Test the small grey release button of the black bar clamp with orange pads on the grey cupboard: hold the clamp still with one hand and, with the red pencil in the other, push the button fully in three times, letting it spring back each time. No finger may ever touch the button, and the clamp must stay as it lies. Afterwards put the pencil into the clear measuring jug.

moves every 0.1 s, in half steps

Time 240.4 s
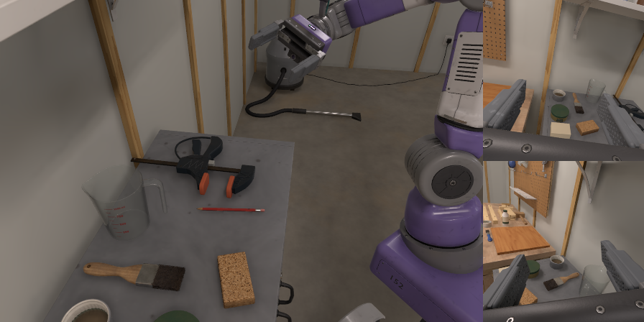C541 R513573409431507428431465563094e601539402 L561570280404507526526499597094e684546293

R500500500500500500462 L500500500500500500460
R499502499 L494502503499500499460
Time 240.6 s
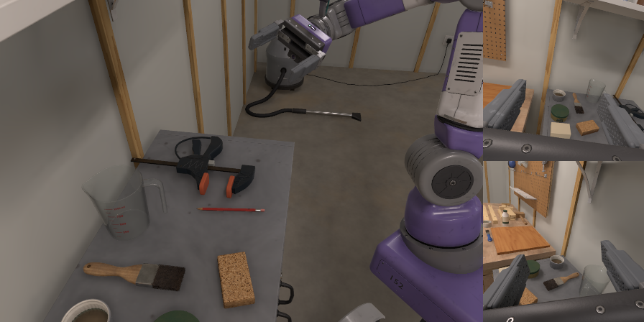C541 R513573409431507428431465563094e601539402 L561570280404507526526499597094e685546293

R496506499503502497500 L487504507497502497460
R493512499503504494500 L475508514496506496500
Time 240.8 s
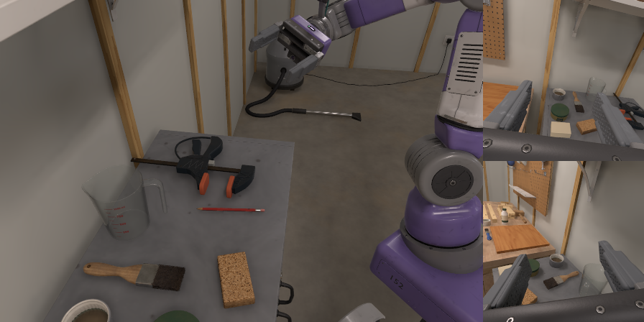C541 R512574409430509429431465563081e601539402 L559570281404509527527500596073e683546292

R490516499504504490500 L462512521493508493460
R484522496506506486500 L448516527492508489464
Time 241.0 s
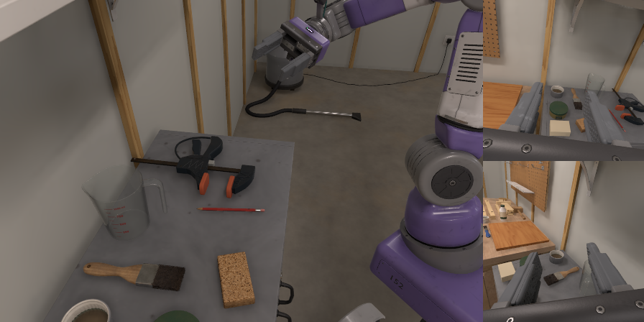C541 R511576408430513430430467564056e601539402 L554572283405513530530502595054e679544290

R480530494507508484500 L433520535489510486500
R477536494510510482500 L422524544484514484500
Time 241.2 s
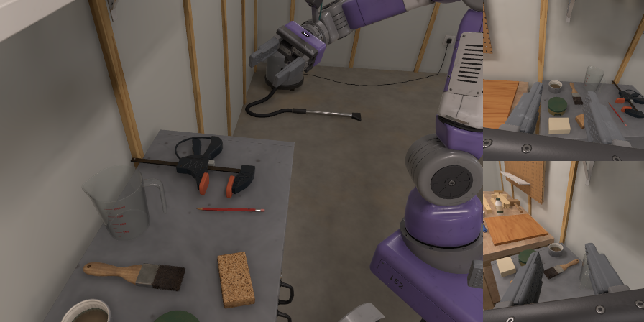C541 R509579408429517432431469565056e601538401 L549574287407518532533503594054e672542287

R476538493510510479500 L414526546482516482500
R476540493511510477500 L409528548483516480500
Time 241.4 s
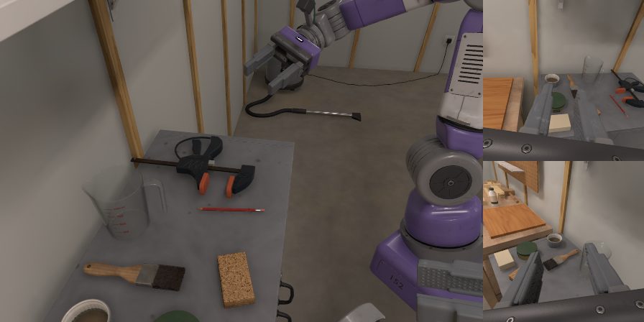C541 R506584407428528437431472567056e601538400 L537577293412529537541508591030e662539283

R476542496511510477500 L408528549483516480500
R475540494511510477500 L412528551484514482500
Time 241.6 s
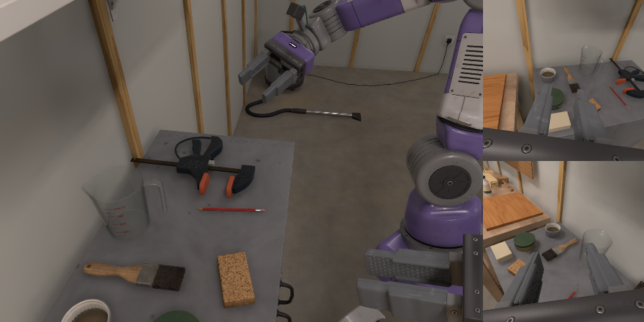C541 R504588406428535440431475568056e600538399 L529580297416536540546510588030e650538280

R476540493511512477500 L414528552486514483500
R477540494510512479500 L418526556487512487500
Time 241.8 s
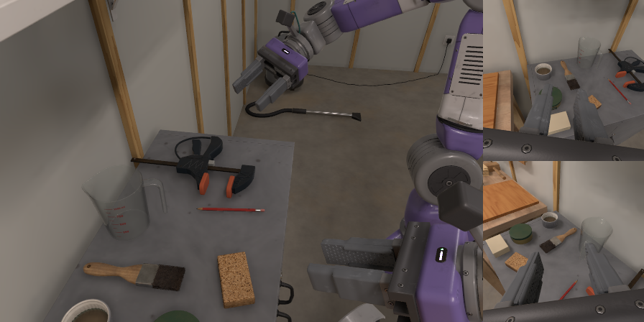C541 R500593405429545446432478570056e599537398 L517584305422545543553512584030e639539279

R477540494510510479500 L423528562490506490500
R479540496513510479500 L432530571497502494500
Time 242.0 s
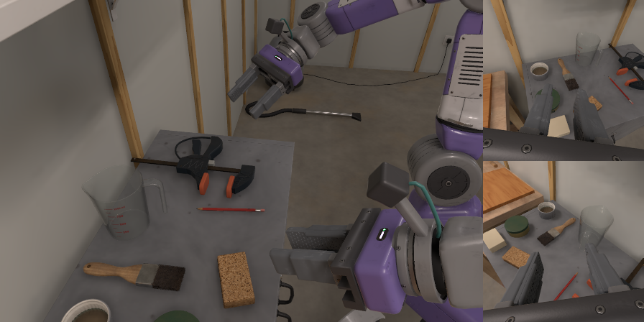C541 R498598405432553450433481572056e597537398 L509587312424549543555512583030e628540280

R477540497513510479500 L440530576501498499500
R479540501510508482500 L449530582506494503500
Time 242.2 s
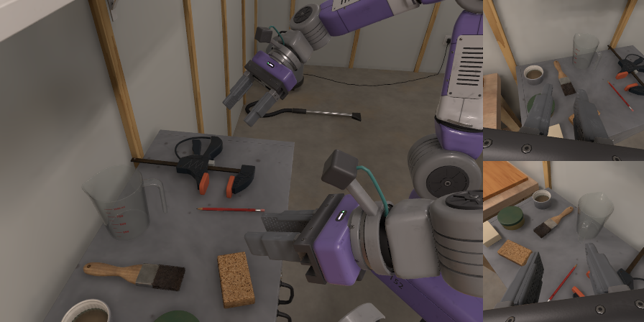C541 R495602404434561455434483573056e595537398 L502590321424549543554511583030e620541283

R482540513509504486500 L452530588510490507500
R483540523509498489500 L455530590511488509500
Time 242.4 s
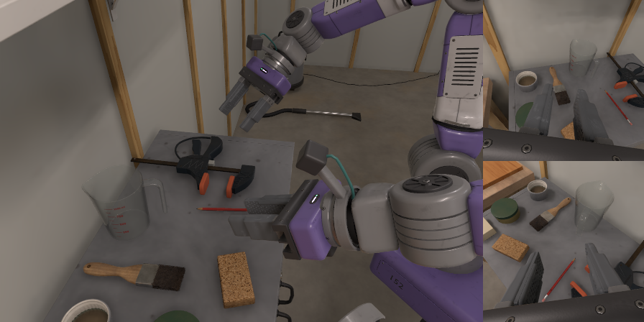C541 R493607406437565458434484574056e591537398 L497594331421545542551509586030e613543284

R484538532508492494500 L456532592511488509500
R486538542507488499500 L457530590513488510500
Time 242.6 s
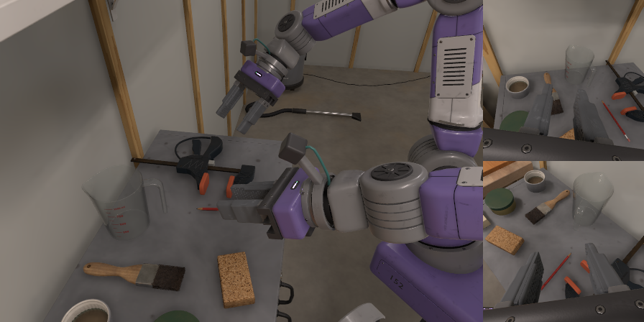C541 R492611410440568457431483570056e586538400 L492598342418541540547507588030e605547284

R487540552506484503500 L457528590514488509500
R489540559506480506500 L457528590514488509500e418558525
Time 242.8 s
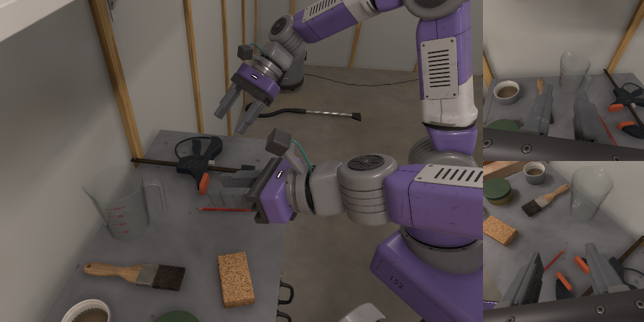C541 R490616416442568455427481565056e579540402 L488601352415536538542504590030e595554284

R489540565504480507500 L457530593513488510500e421560542
R489540565504480507500 L462534592511488509500e429558554
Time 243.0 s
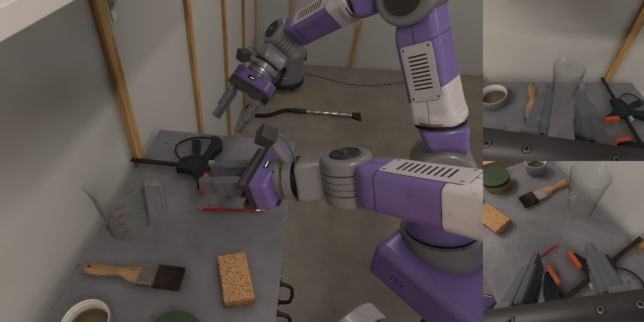C541 R489620424444567451422478559056e571543405 L483604362412532536538501592030e586560288

R489540562504478507500 L467538586510488504500
R490540564504478507500 L479544578507488499500
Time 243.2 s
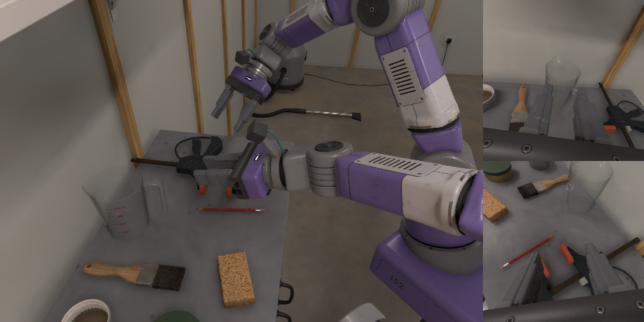C541 R488625431447567448418475551056e562548409 L480609371410530533534498594030e580566296

R491540565504480507500 L491554571503488494500
R490540564504480507500 L503562562500488489500
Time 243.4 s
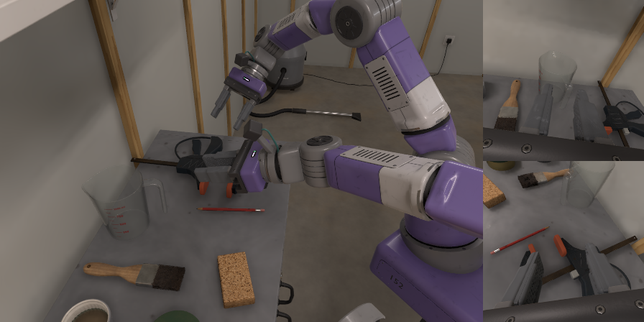C541 R487629438449566445415472544056e555555413 L479615379410533529530496595030e576571304

R490540564506480506500 L514568554497488480500
R489540562506480506500 L527576547494486475500
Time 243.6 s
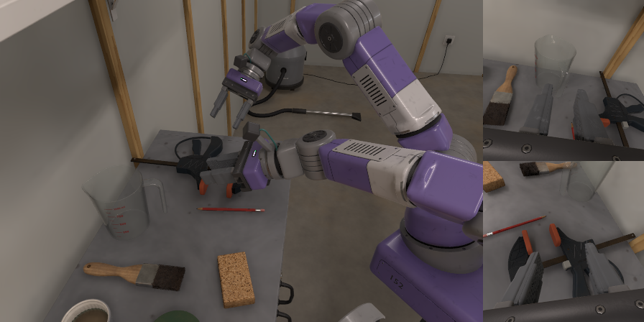C541 R486632443452566443413470539056e550562419 L480621383411538526526495596030e574573311

R490540561504480507500 L537580543493486470500
R491542554503482506500 L540584540492488469500
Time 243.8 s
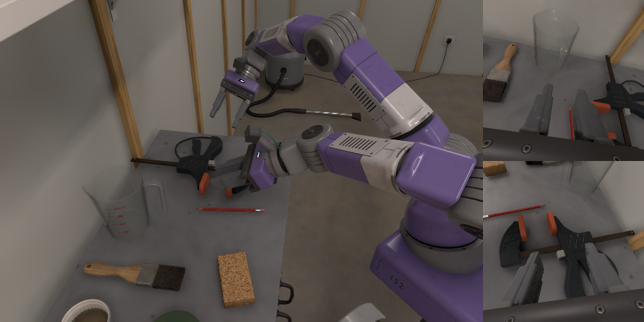C541 R485638452456566439410466529056e546571424 L485632389416551518519495598030e574576318

R491546545503484506500 L541584538492488469500
R491546534503488506500 L540578537492488469500
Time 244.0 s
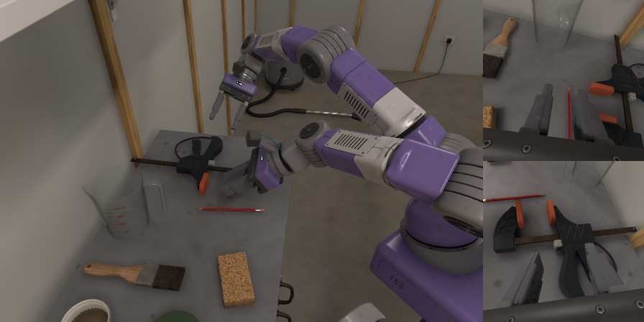C541 R484643456458566437409465523056e544581430 L490642393422561513514496599030e573580324

R494544523501490504500 L537572534492488472500
R494538511503494503500 L531562528493490476500
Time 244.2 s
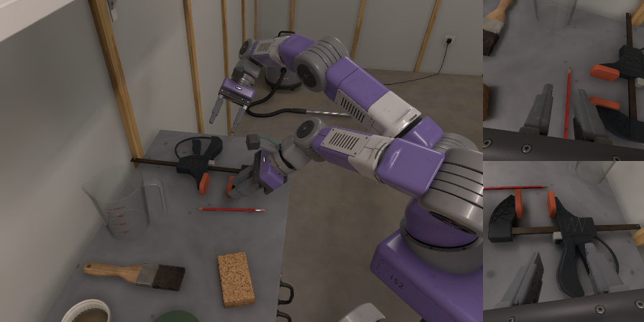C541 R483648458459566436409463520056e543588433 L494650397429570508509498600030e573585330

R496534504501498501500 L525548523494492480500
R496524499 L518534516497494486500
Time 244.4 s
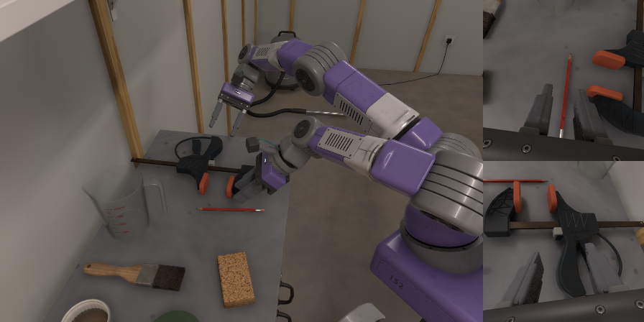C541 R483651459459566436409463519056e543591434 L496653399432574505507500600030e573589335

R500518497 L511524511499498490500
R500510497 L506512506
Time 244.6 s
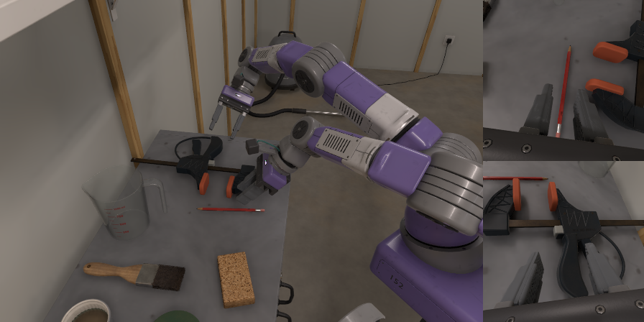C541 R483653458459565436409463520056e542591434 L497657400436577504506500600030e573591337

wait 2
L500500500
hold
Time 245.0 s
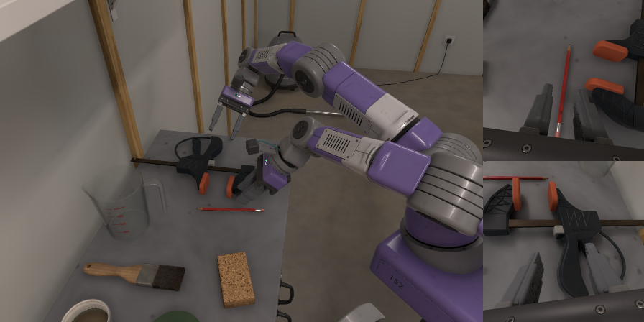C541 R483653458459566436409463520056e542591434 L498657400436577504506500600030e573591337

R497504500 L500504500
R494510497 L503510500500498500500
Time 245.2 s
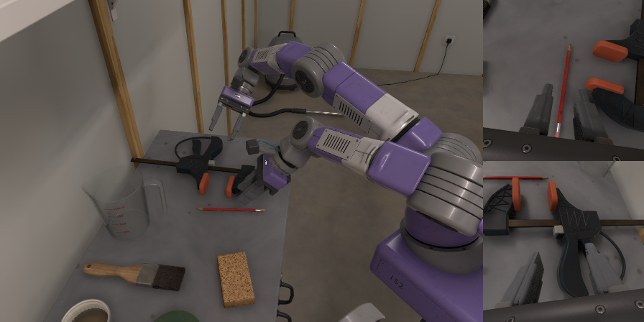C541 R482653458459566436409463520056e542592434 L498657400436576504506500600030e573591337

R487520496500498500500 L504522501
R482528493 L507532504
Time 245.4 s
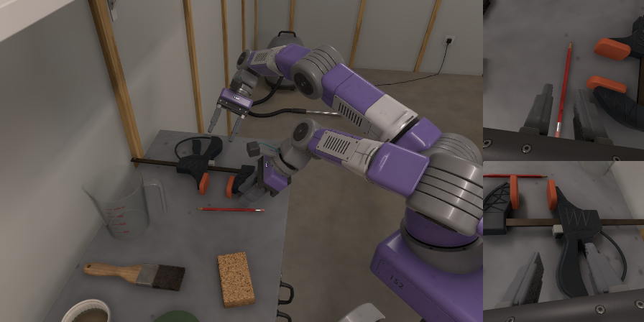C541 R481655458460566436409463519056e541594434 L498659400436577503505500600030e573592337

R482532493 L510538504
R482532493 L514536503
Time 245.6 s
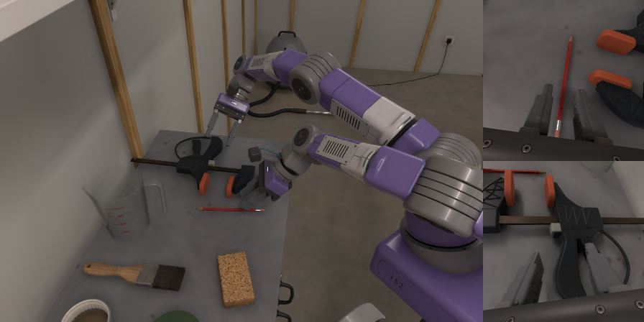C541 R479659457460566436409463519056e541597434 L499663401436577503505500600030e573594338

R484530493 L514532500
R487526493 L511526500
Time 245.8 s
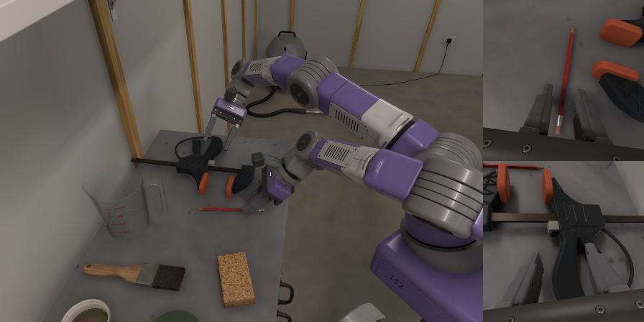C541 R477662456460566436409463519056e540600434 L501667401436576503505500600030e573595338

R492518494 L506518500
R496510499 L503510500
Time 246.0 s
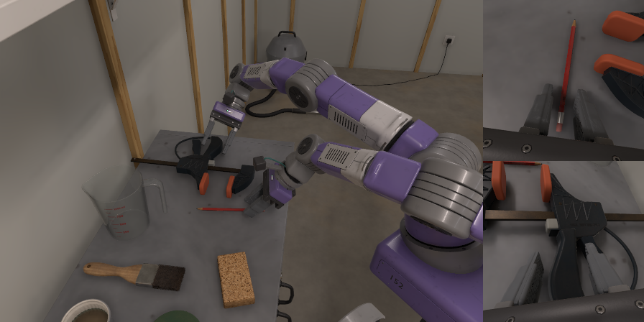C541 R476665455460566436409463519056e539601434 L501669401436577503505500600030e572596338

hold
R500502500 L500502500
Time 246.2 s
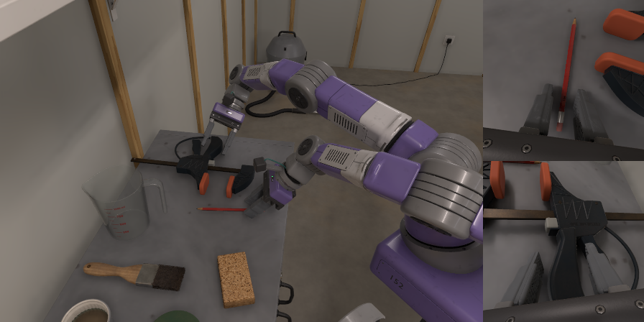C541 R476665455460566436409463519056e539602434 L502670401436576503505500600030e572596338

R500500500500500500460 L500502500500500500470
R500500500500500500460
R500500500500500500460
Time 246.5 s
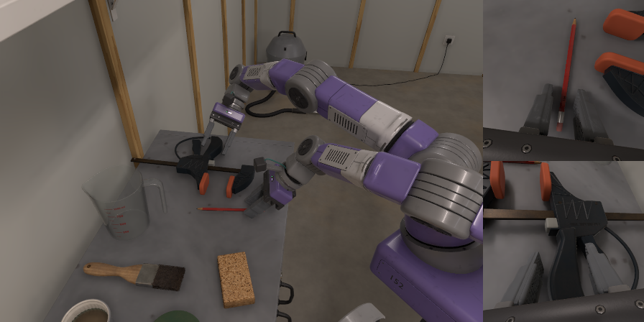C541 R476665455460566436409463519056e539602434 L502670401436576503505500600030e572596339

hold
hold
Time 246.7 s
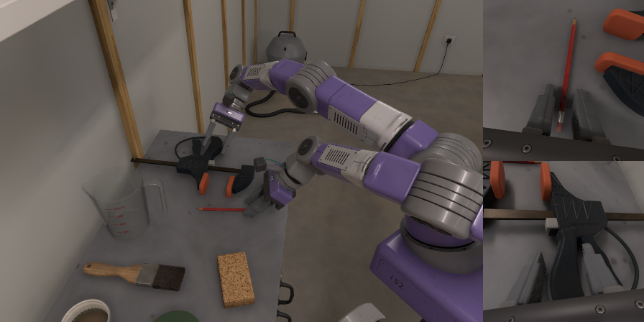C541 R476665455460566436409463519042e539602434 L502670401435576503505500600019e572596338

R499500501500500500460
R499500501500500500490
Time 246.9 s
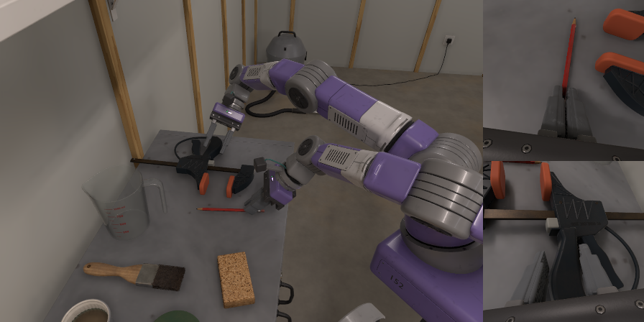C541 R476665455460566436409463519041e539602434 L502670401435576503505500600006e572596338

R499502501500500500490
R499502501500500500490
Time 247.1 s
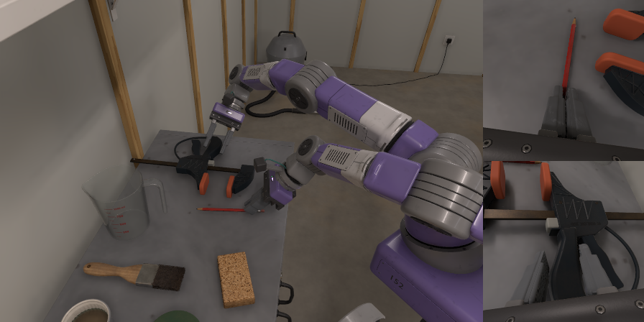C541 R476665455460566436409463518041e539602434 L502670401435576503505500600006e572596338

hold
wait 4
L499492501501500499500
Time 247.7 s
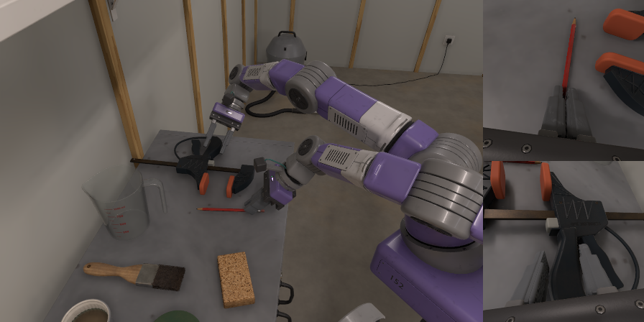C541 R476665455460566436409463518041e539603435 L502670401435576503505500600006e572596338

L497482503506500497500
L496466504513500496500
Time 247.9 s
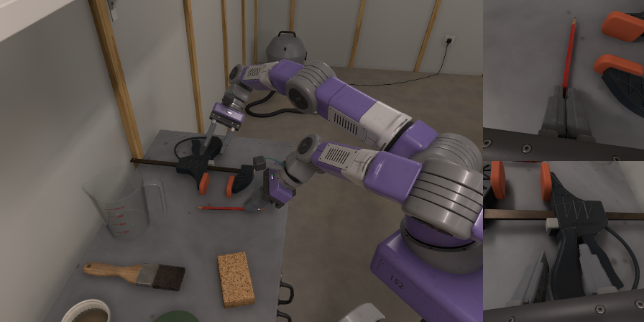C541 R476665455460566436409463518041e539603434 L501668401436577505505498600006e572595338

L499456507520498494500
L499452510527498493500
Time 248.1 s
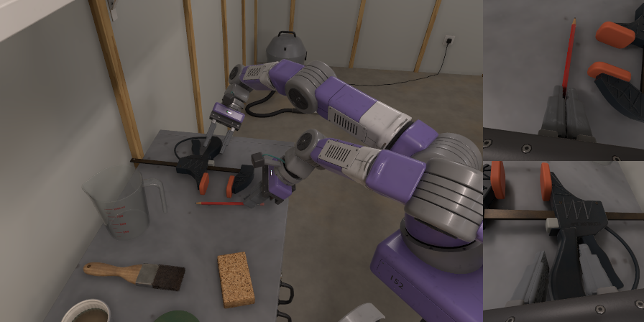C541 R476665455460566436409463518041e539603435 L501664402437577508505493600006e572592334

L503452517533498493500
L506456525534498492500
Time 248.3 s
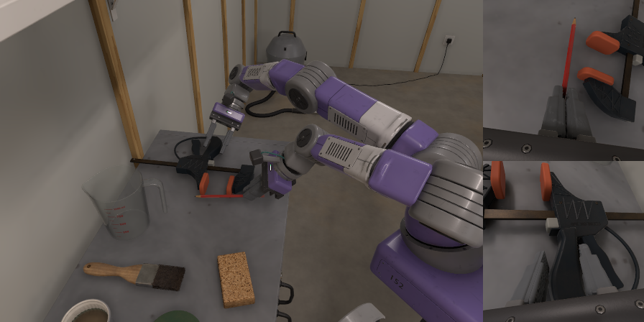C541 R476665455460566436409463518041e539603435 L502657404440578519503478598006e571589330

L511466537535498490500
L515480550535500490500
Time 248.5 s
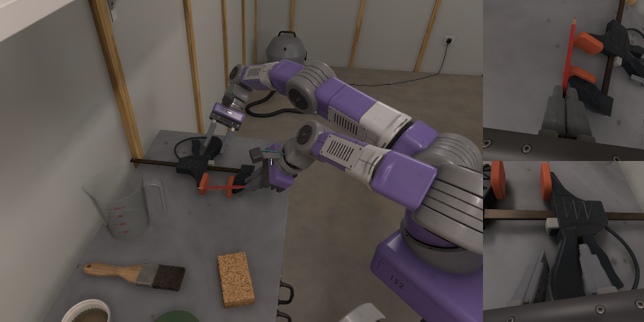C541 R476665455460566436409463518041e539603435 L503653407442577529501465594006e570588327

L518488558535500493500
L521492561535498493500
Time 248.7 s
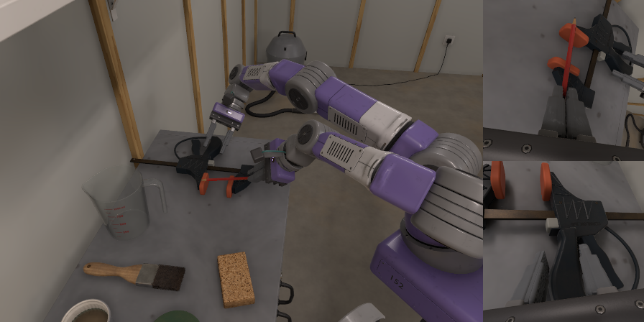C541 R476665455460566436409463518041e539603435 L505652414445574539500453588006e570589326

L521492561534498492500
L521494561534498492500
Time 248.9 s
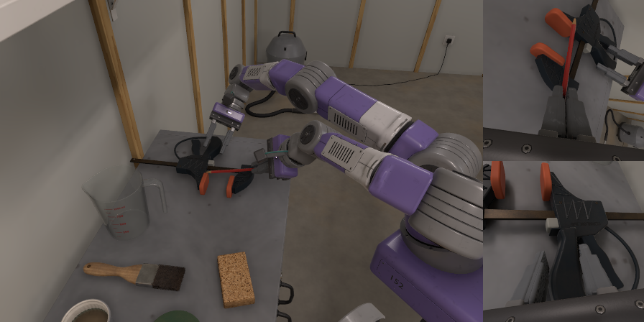C541 R476665455460566436409463518041e539603435 L507651420447570548497442581006e570590327

L520500559534498492500
L517514557534500492500
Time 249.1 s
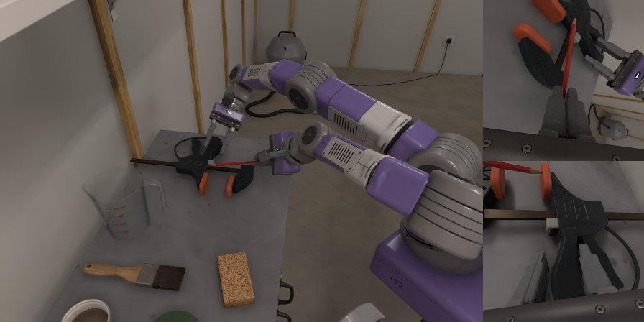C541 R476665455460566436409463518041e539603435 L510651427448565556494432573006e569592328

L513528552531500492500
L507536541523500494500
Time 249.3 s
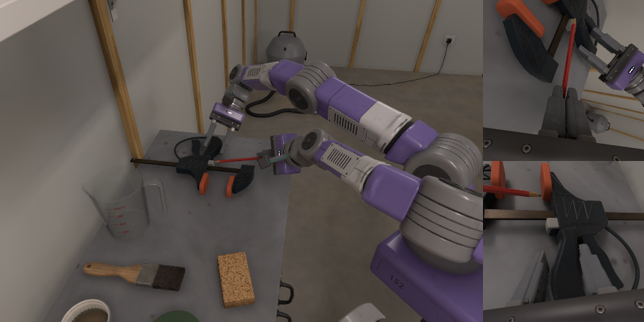C541 R476665455460566436409463518041e539603435 L511654433451559564492424564006e569597330

L504536530516500499500
L503528517508500500500
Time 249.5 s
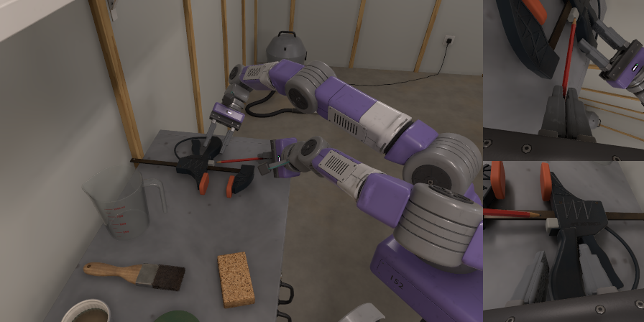C541 R476665455460566436409463518041e539603435 L512657436451557566491421561006e568602331

L499518507
hold
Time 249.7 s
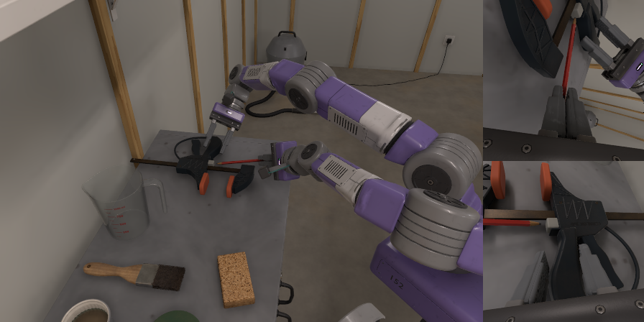C541 R476665455460566436409463518041e539603435 L512660437451555568491419558006e568604332

hold
hold
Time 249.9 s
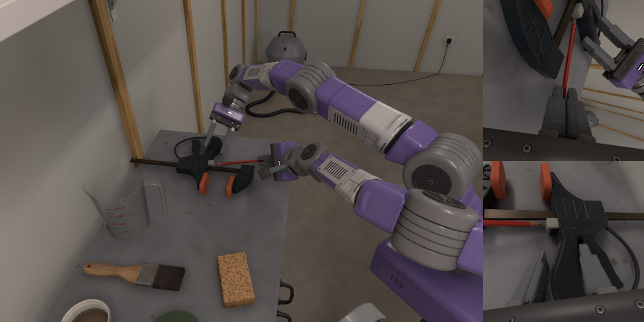C541 R476665455460566436409463518041e539603435 L512660437451555568491419559006e568604332

L494502503500498500500
L487502507
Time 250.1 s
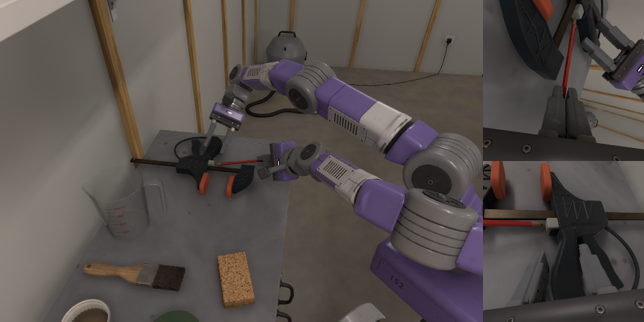C541 R476665455460566436409463518041e539603435 L511660437451555568491419558006e568605332

R500502500 L484502507500498500500
R503502500 L480500506
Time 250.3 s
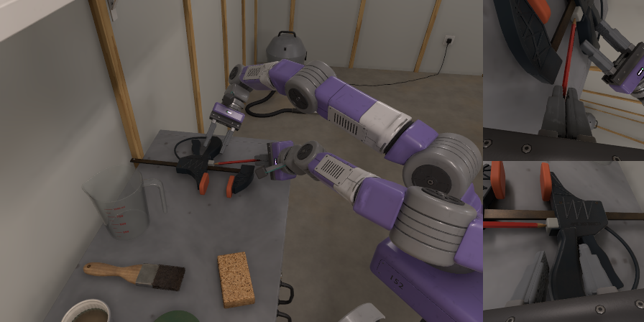C541 R476665455460566436409463518041e539602434 L509661438450555567490419558006e569605334

R504502499500498500500 L480498503
R506502497500496500500 L480496500
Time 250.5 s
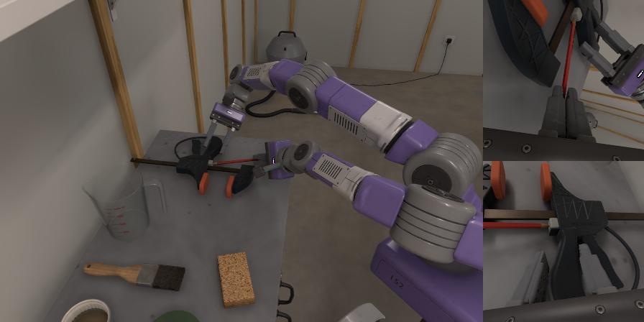C541 R476665455460566436409463519041e539602434 L508660439451555567490419558006e569605335

R507502499500494500500 L480498500
R508502497 L482500499
